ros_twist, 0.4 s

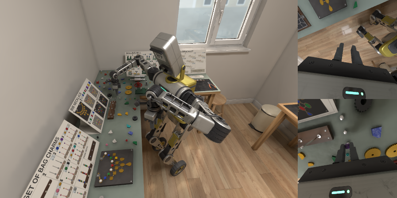R 303 -488 69, 0 0 -100, -46 -89 0, 15. L 340 214 317, 0 -1 -100, -87 -49 1, 24. Base. Camera 613 608 877, -41 -66 -63, -85 53 -1

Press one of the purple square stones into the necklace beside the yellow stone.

right_twist: {linear: {x: 0.012, y: 0.234, z: 0.065}, angular: {x: 0.00, y: 0.00, z: 0.59}}
right_gripper: {position: 0.000}
left_twist: {linear: {x: 0.000, y: 0.000, z: 0.000}, angular: {x: 0.00, y: 0.00, z: 0.00}}
left_gripper: {position: 0.024}
cmd_vel: {linear: {x: 0.000, y: 0.000}, angular: {z: 0.000}}
